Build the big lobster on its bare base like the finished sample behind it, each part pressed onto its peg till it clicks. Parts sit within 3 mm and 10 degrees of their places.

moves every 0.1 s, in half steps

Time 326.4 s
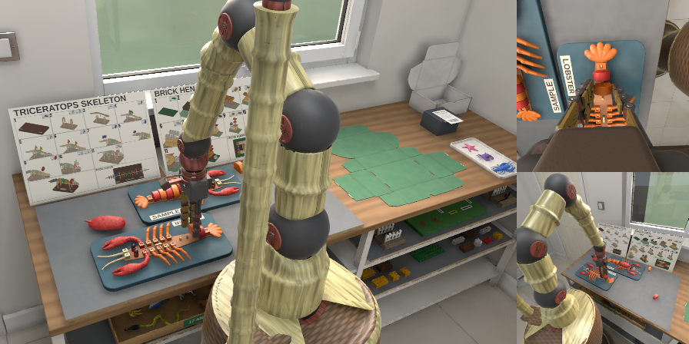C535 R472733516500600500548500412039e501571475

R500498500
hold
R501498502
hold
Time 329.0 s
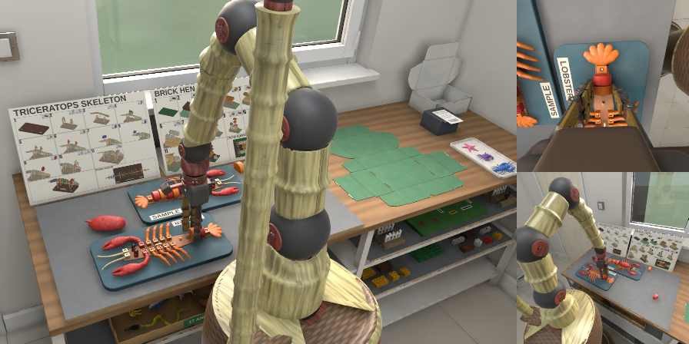C535 R473737517500600500548500412039e499574479

hold
R503506500500500500510
R503498500
hold
hold
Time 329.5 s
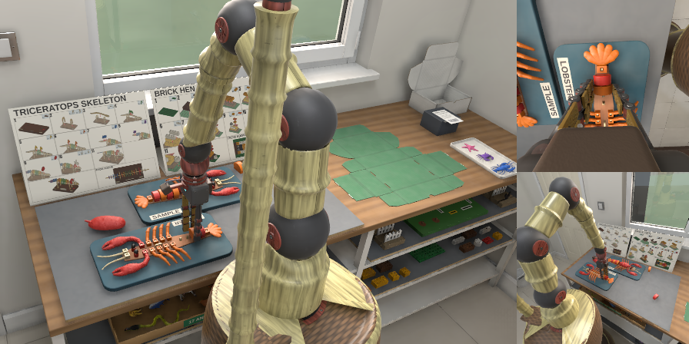C535 R473737517500600500548500412040e499574478

R503496500
hold
R502496499
R502496499
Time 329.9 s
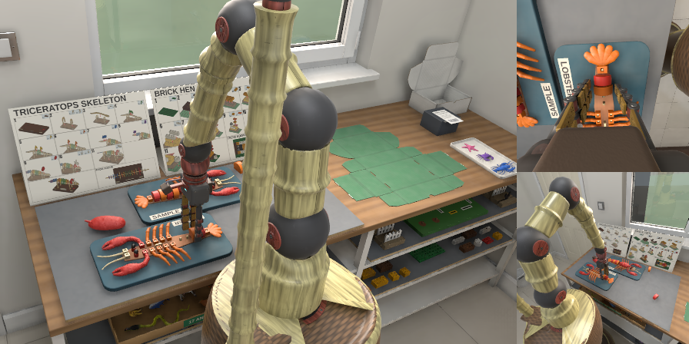C535 R473737517500600500548500412050e499574478

R502488499
R502478499
R502466499
R503460500
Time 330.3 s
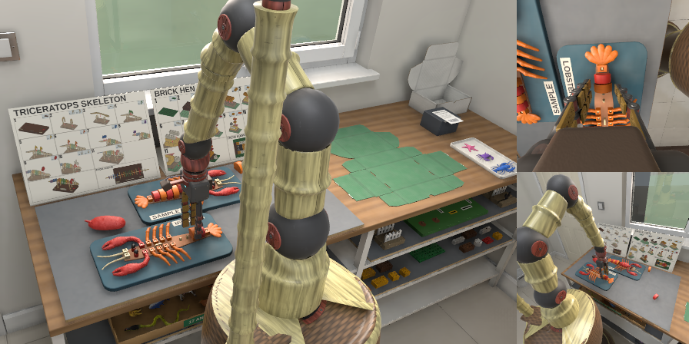C535 R473733517500600500548500412050e501571476

R508456503
R518456508500502500509
R539470527500508500500
R565488544500512500500
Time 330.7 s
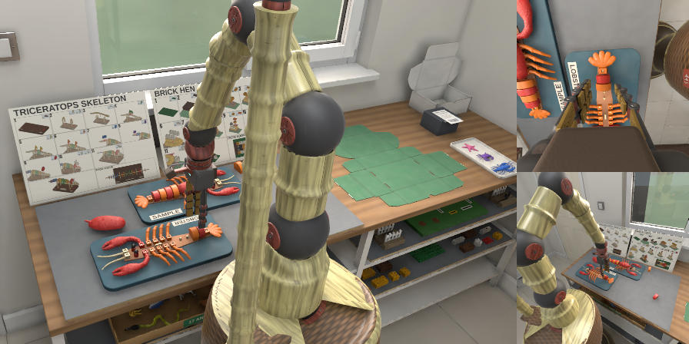C535 R477725520500600500545500411050e506567472

R586498560500516500500
R599498568500518500500
R603498570502518499500
R603498570500516497500
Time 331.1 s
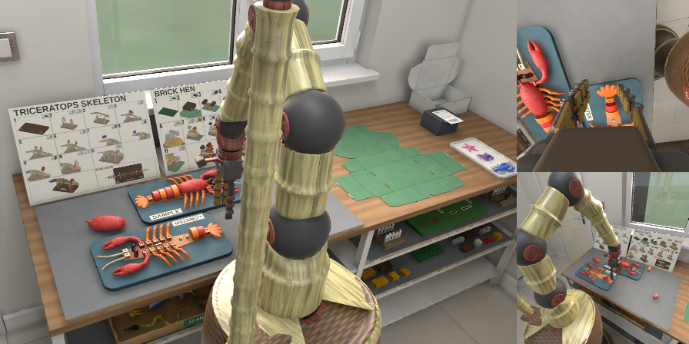C535 R497725533499600500534500406059e516568479

R601498568500514497500
R603498570502514499500
R603498567502514499500
R601496568503512497500
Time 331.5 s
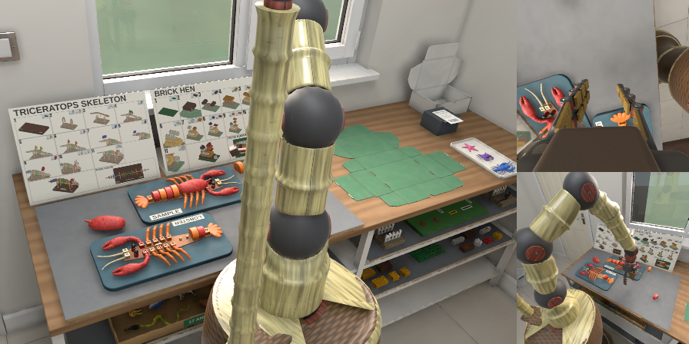C535 R519725548498600499524499403059e526571487

R600496570502510496500
R601496568502508496500
R601498568500506497500
R599496568502506499500
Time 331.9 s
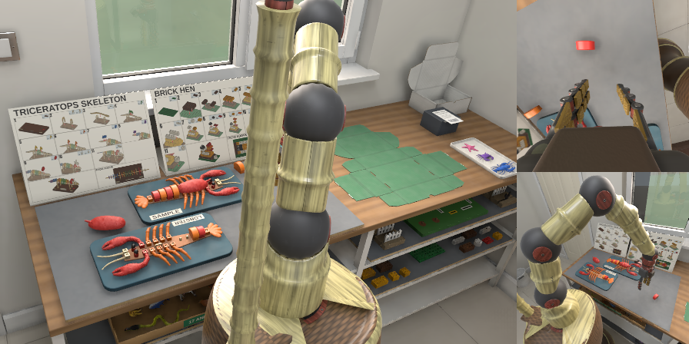C535 R541725563499600499517499402059e536575496

R589498560
R576500551503502497500
R549514532
R524526516
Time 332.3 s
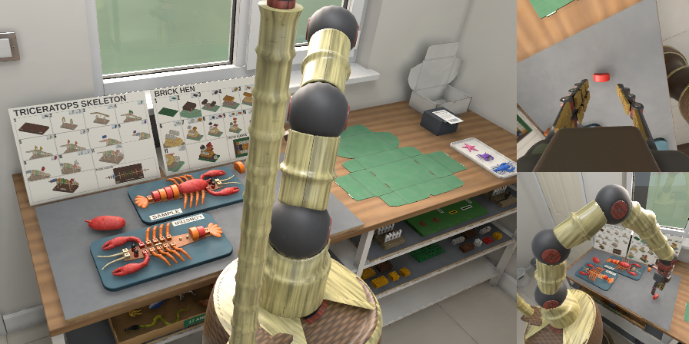C535 R557726574499600500515500401059e545581502

R508530503
R502524499
R500512497
hold
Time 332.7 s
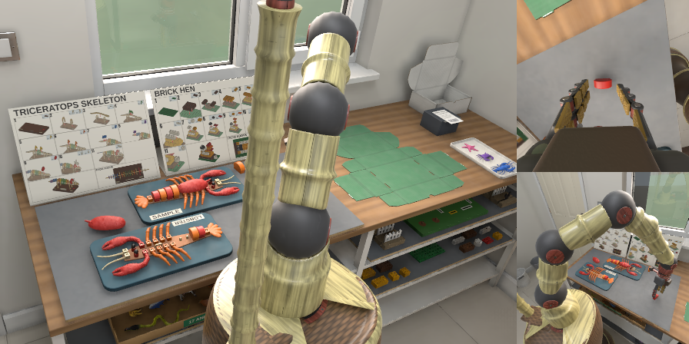C535 R558732575500600500515500401059e545585505

hold
hold
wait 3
R499496496500502500500
hold
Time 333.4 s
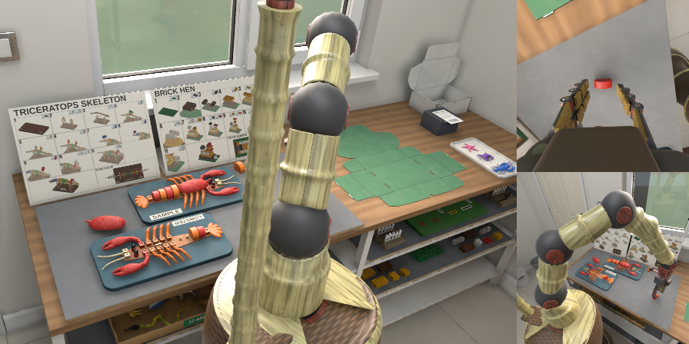C535 R558732575500600500515500401059e545585505

R500496497500500500500
hold
hold
R500512497
R499530496
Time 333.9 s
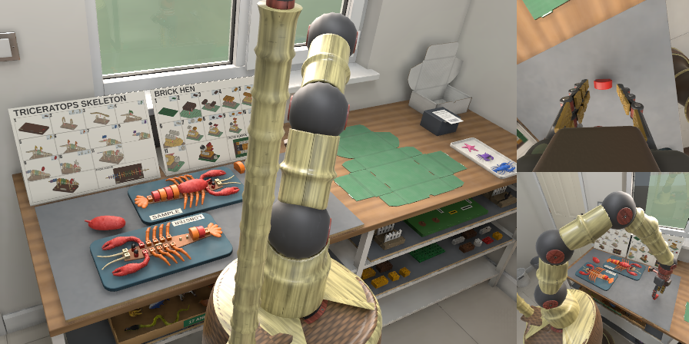C535 R558734574500600500515500401059e546585506

R499538496
R500534497
R500522497
R500510497
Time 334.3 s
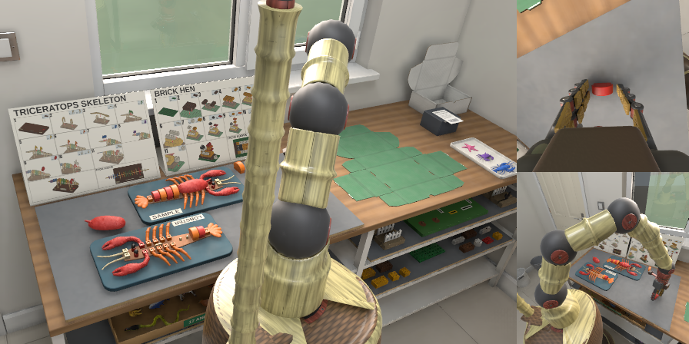C535 R558741574500600500515500401059e546590509

R499500498
R500498497
R500496497500502500460
R502496499500502500460
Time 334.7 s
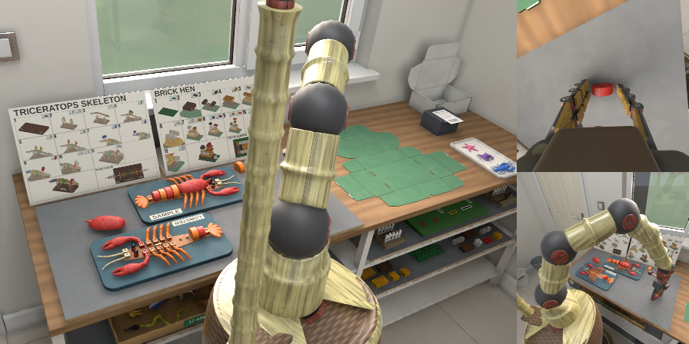C535 R558742574500600500514500401059e546590510

R500496500500500500460
hold
hold
R500496497502500499460
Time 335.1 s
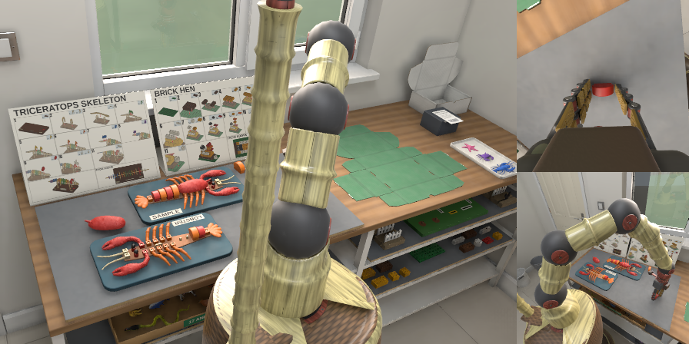C535 R558742574500600500514500401048e546590510

R500496497502500499460
R500496497500500500460
R500496497500500500490
R500496497501500502490
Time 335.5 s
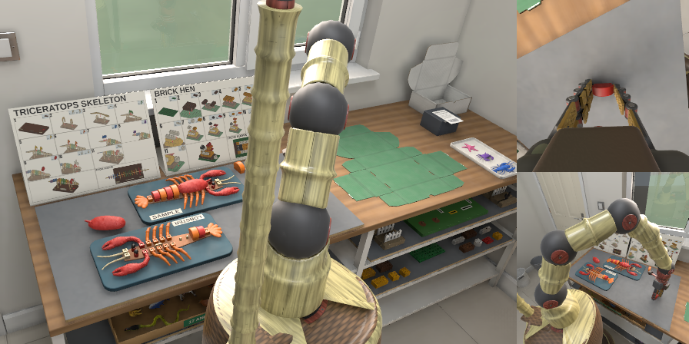C535 R558742574500600500514500401044e546590510

R500496497501500502490
R500496497500500500500
hold
hold
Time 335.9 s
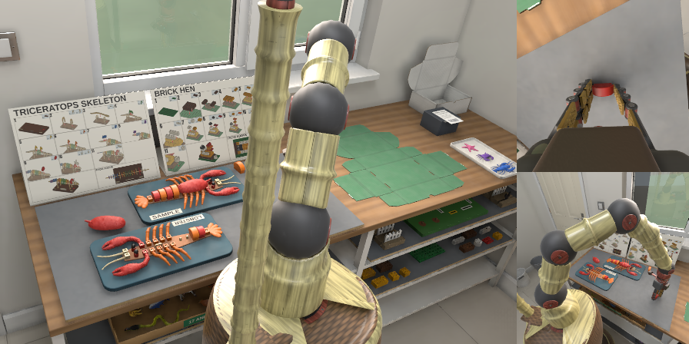C535 R558742574500600500514500401044e546590510

hold
hold
R500478497
R499456496
R493430492
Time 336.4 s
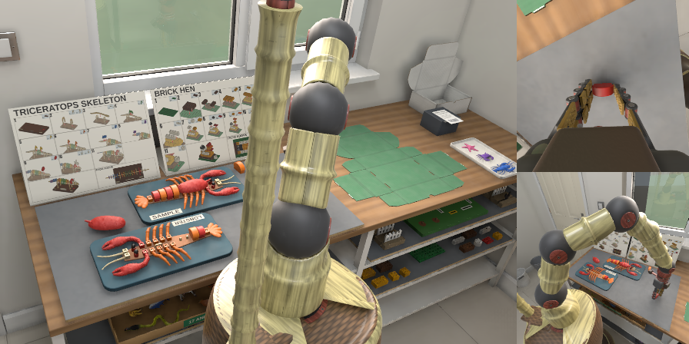C535 R558738574500600500514500401044e546587507

R481420484
R458428470
R433450450498498501500
R411474437498496501500
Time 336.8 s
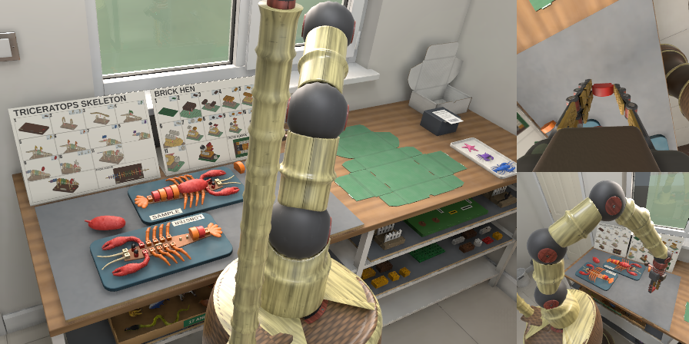C535 R549724568500600501515501401044e540577498

R399490429498494501500
R395498424498494501500
R395498424498492501500
R395496424498490501500
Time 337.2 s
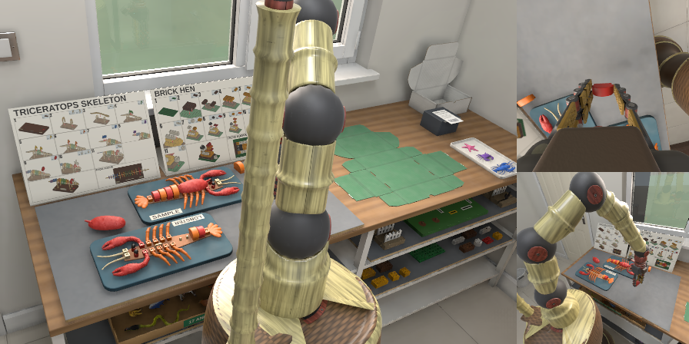C535 R527723553501600500520500402044e529571488

R393496426498488501500
R392498424500488503500
R392498424500486503500
R393498426500484503500
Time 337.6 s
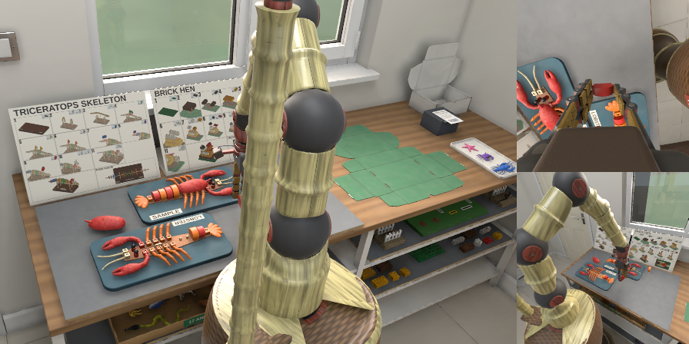C535 R503723538501600501529501404044e518567480

R395498424497484503500
R395498424497484503500
R395498427498482501500
R404498432500482503500
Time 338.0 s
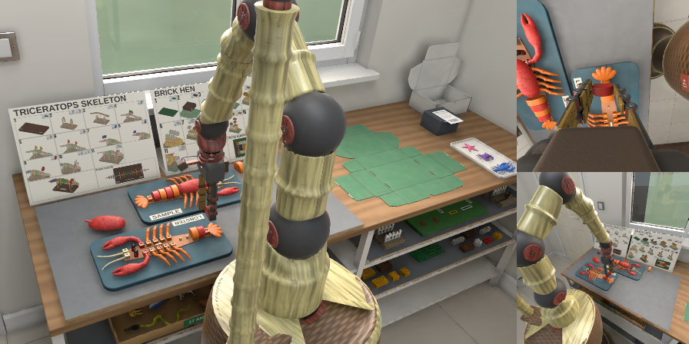C535 R480723523502600501541500409044e508566472

R419498443498486504500
R449498462498490504500
R474504483
R493526495
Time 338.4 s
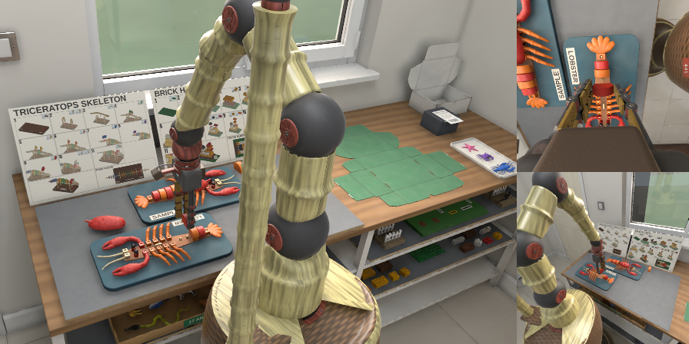C535 R468723514500600501548500412044e503566468

R500544500
R501544502
R503530500500500500500
R503512500
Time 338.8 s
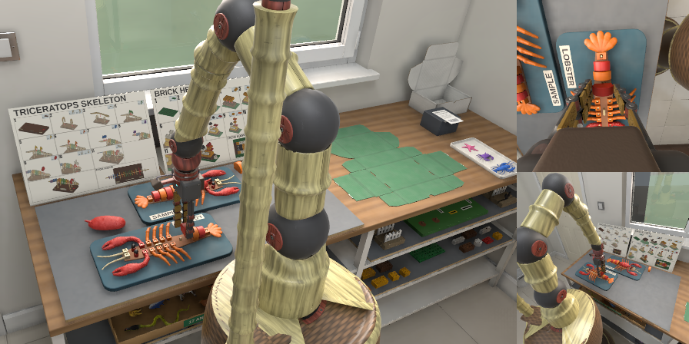C535 R467732514500600500547500412044e498571474

hold
R502496499
hold
hold
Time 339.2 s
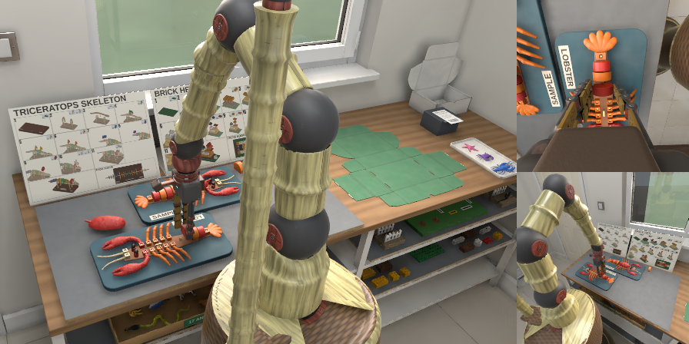C535 R467733514500600500547500412044e498571474

hold
R503498500
R504498502
hold
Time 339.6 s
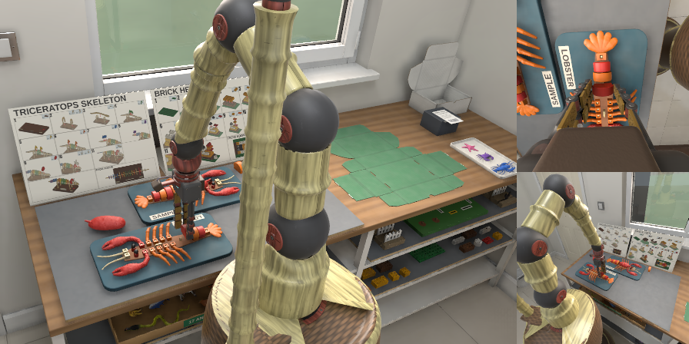C535 R468733514500600500547500412044e498572474

hold
hold
R504500502
R507504502
R507506502
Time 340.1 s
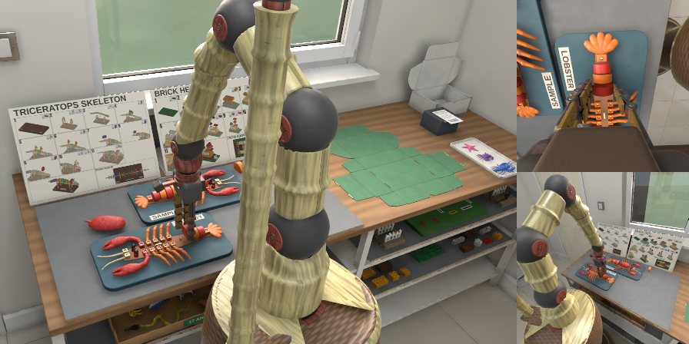C535 R468734515500600500547500412044e498572475

R503504500
R502502499
R502504499
R502506499
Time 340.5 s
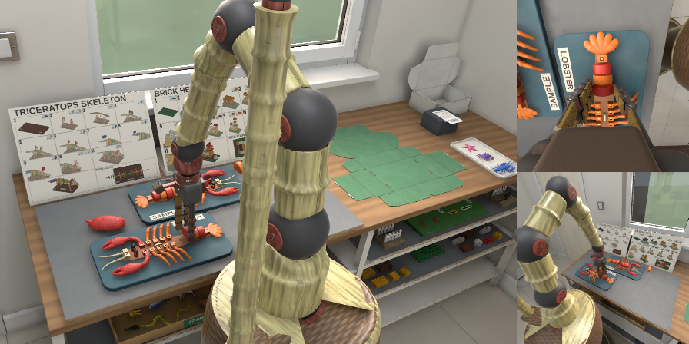C535 R468735515500600500547500412044e498573476

R502508499
R503504500
hold
hold
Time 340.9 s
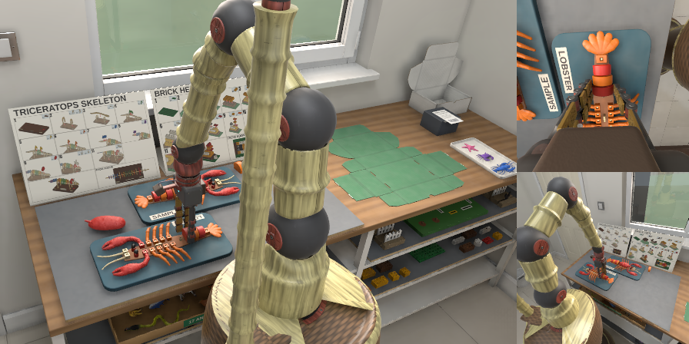C535 R468737515500600500547500412044e497574477

R502500499
R503504500
R503508500
R503510500
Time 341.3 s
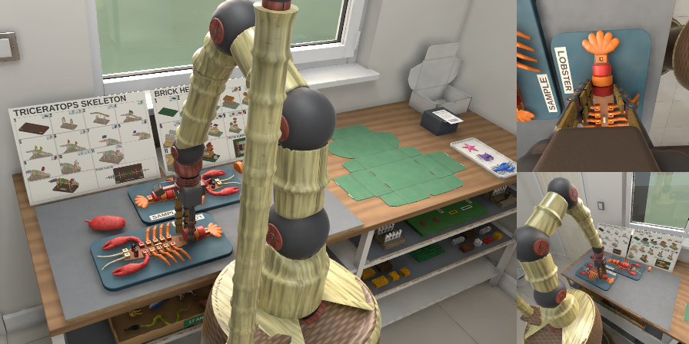C535 R468737515500600500547500412044e497574477

R503510500
hold
hold
R503504500500500500510
R503498500
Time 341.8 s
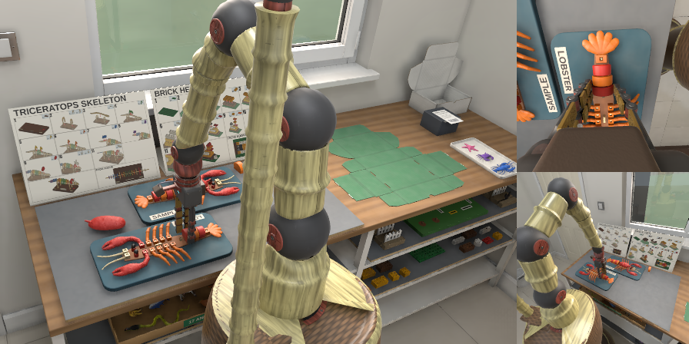C535 R468737515500600500547499412044e497574477

R503496500
hold
hold
hold
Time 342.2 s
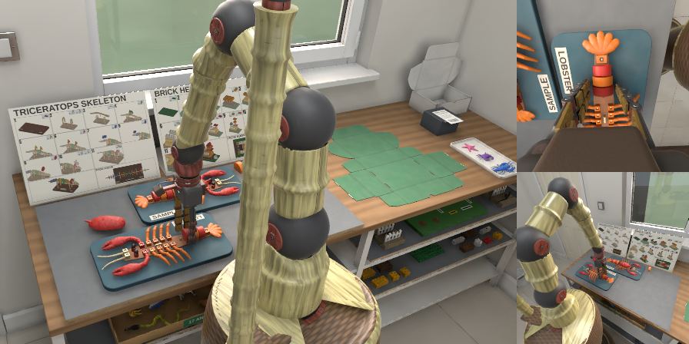C535 R468737515500600500547500412055e497574477

R502496499
R502494499
R502488499
R502478499
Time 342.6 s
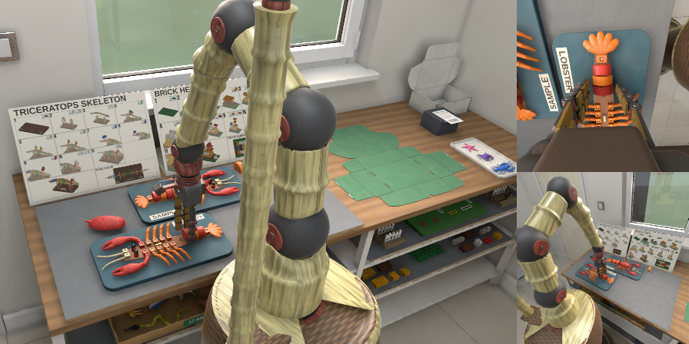C535 R468736515500600500547500412055e497574476

R502468499
R503460500
R504454507
R509454519500500500509
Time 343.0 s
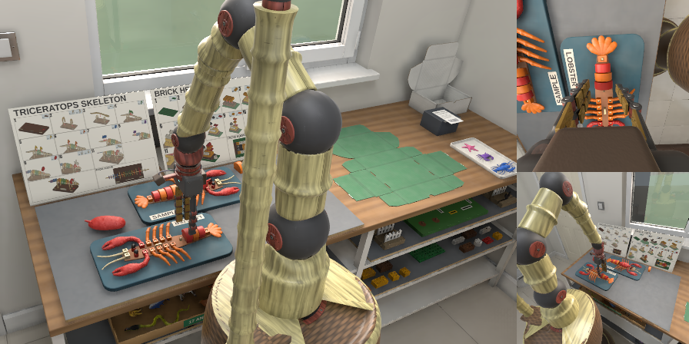C535 R469727516500600500547500412055e501569472

R518470548500502500500
R527488577500504500500
R537498601
R541498615500502500500
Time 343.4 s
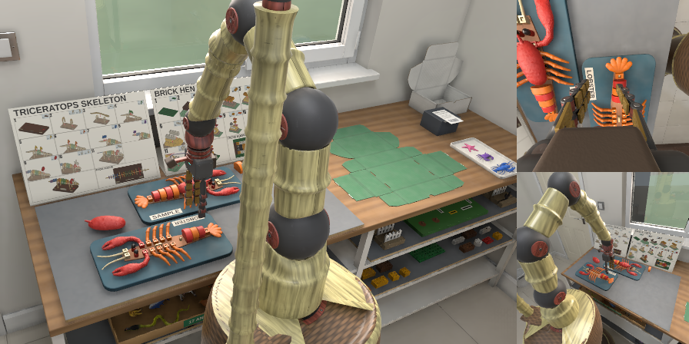C535 R475725533500600499546499411060e504570478

R542498619
R544496618
R544496618502498499500
R542496619503496500500
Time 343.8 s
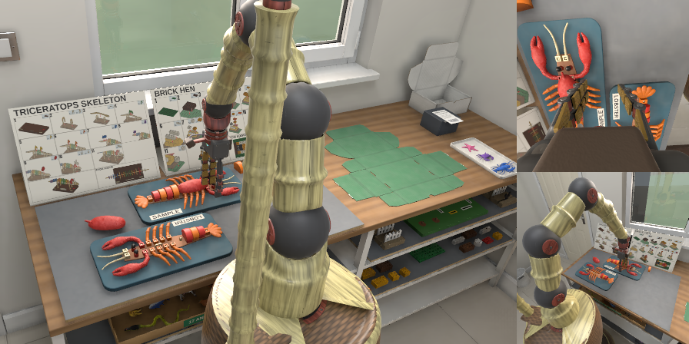C535 R484725560499600499546499411064e508576493

R541498618504494499500
R541498618503492497500
R541496618502492499500
R541496618503492500500
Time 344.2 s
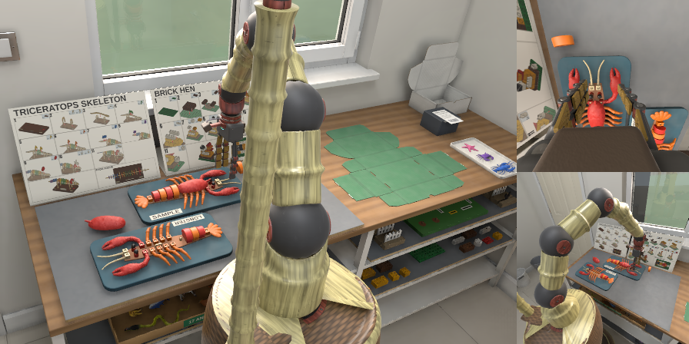C535 R494725586500600498551499414064e512585507

R540496616503490500500
R538496615504490499500
R535496605504490499500
R529498586503492500500
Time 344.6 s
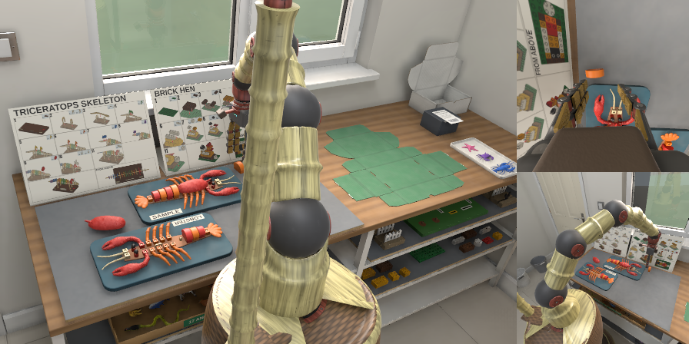C535 R502725610500600499557499418064e517598520

R517510554503494500500
R508524525
R502528506
R500522500
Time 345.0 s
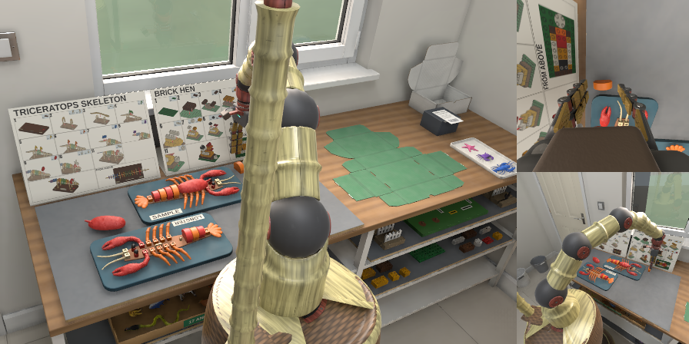C535 R504730615500600500558500419064e518606526

R500510497502500499500
hold
hold
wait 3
R499496496
